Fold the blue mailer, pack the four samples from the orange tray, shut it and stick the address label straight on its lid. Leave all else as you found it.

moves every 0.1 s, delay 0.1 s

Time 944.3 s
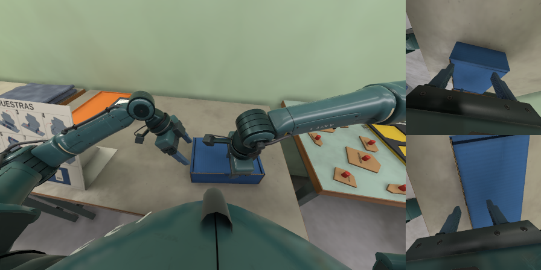C546 R520594310494598521496479598055e595523298 L484591324548588499502500600080e393567293 E504546

R505481525512487510495e527497478 L484482484500501504483
R505484528513486510500 L483485483500501504500
R505486528513486510494 L483485483500501504483
R505487529513486510500 L483486483500501504500
R506487529513486510495 L484486483500502504483
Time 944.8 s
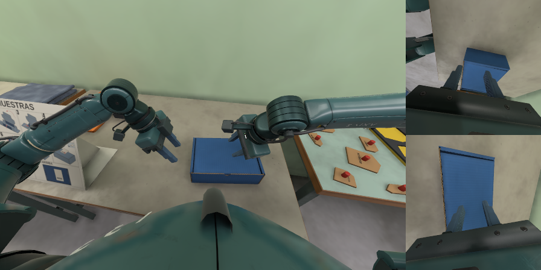C546 R522585323470588537480457588041e609523287 L475582315542591499504499600046e388561291 E504546

R506486528513486510500 L484486483499502504500
R505486528513486510494 L484486483499501504483
R505486527513486510500 L483486484500501504500
R505487525512487510500 L484487485500501504500
R503492516508492506500 L490491490
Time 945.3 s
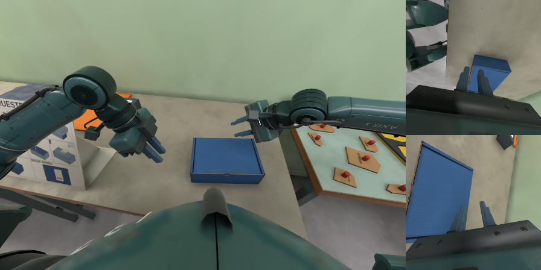C546 R524577337445571545470434568030e618528277 L467575307535594498506500600020e382555287 E504546

R501497507
hold
hold
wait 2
R500500499
R500500498
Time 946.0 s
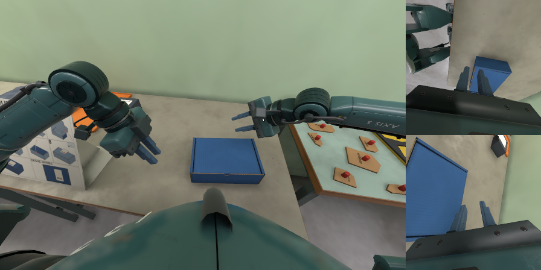C546 R525576340441567545469429564030e619529275 L465573305534594498506500600020e381553286 E504546

hold
hold
hold
R499500500500500501500
R497500499500499502500
R493499498500497504500e499497501
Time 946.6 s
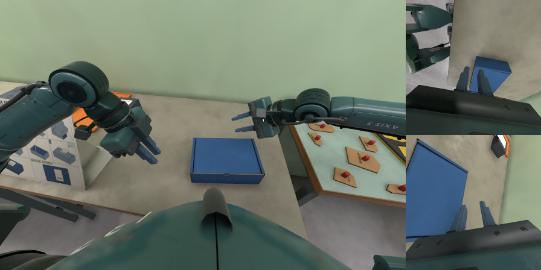C546 R524576340440566545470429564030e620529275 L465573305534594498506500600020e381553286 E504546

R488497497499495506500
R483494497500494509500
R479492498501493512500e497503505
R479488501502494515500e497501505
R480484506503496517500e497501505
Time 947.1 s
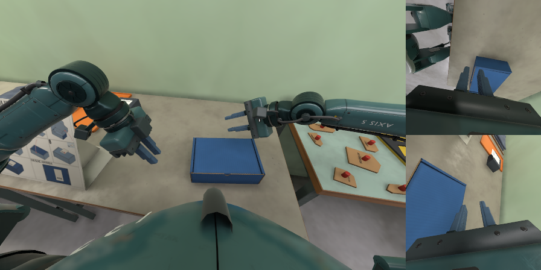C546 R515572339425553538477424560030e618530277 L465574305534594498506500600020e381553286 E504546

R483482511505499518500e497504505
R488481519507503518500e496505506
R494482526508508517500e494505507
R502486533508513515500e494503507
R511491537507517511500e496505506
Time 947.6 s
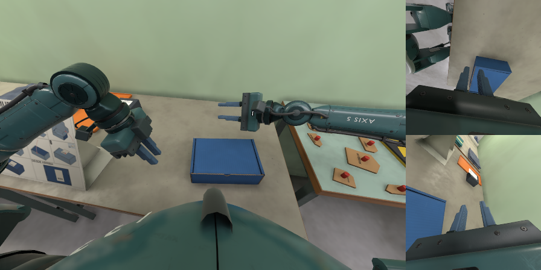C546 R511563350417524551507415551030e616531281 L465573305534594498506500600020e381553286 E504546

R519495540507520508500e496505506
R528505543505525503500e495505507 Le499497499
R533514540503525499500e495506507
R535519533500524495500e496504506
R535521527499522493500e495503506
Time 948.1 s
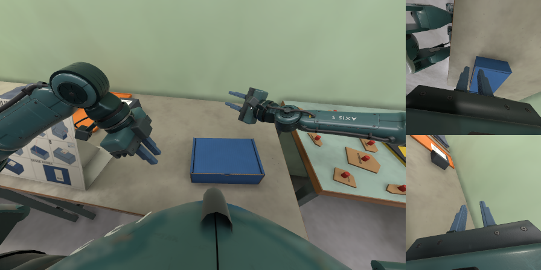C546 R522566368439515578527412539030e614534283 L465574305534594498507500600020e381553286 E504546

R533523520497519492500e495501506
R529523515496516492500e497501504 L500500500
R524519510496513493500e497503503
R517515506497509495500e499501502
R510508503498505497500e499500501
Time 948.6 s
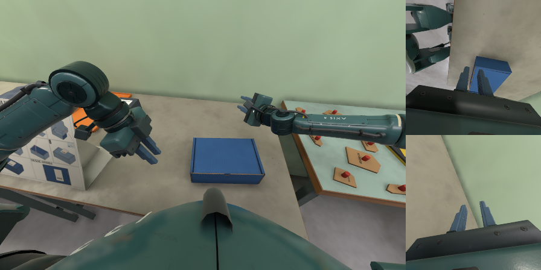C546 R538577377468527591526410535030e611535286 L465573305534594498506500600020e381553286 E504546

R504504501499502498500
hold
hold
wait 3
R499499500
hold
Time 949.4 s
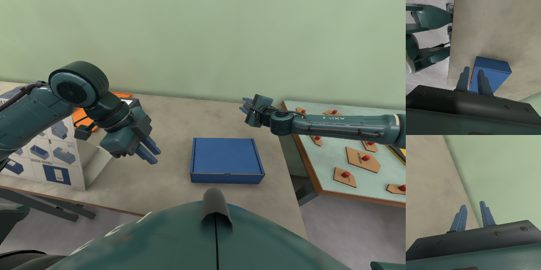C546 R539578378470528591525410536030e611535286 L465573305534594498506500600020e381552286 E504546

hold
hold
B500501502
B502505507
B504511515
B506517523
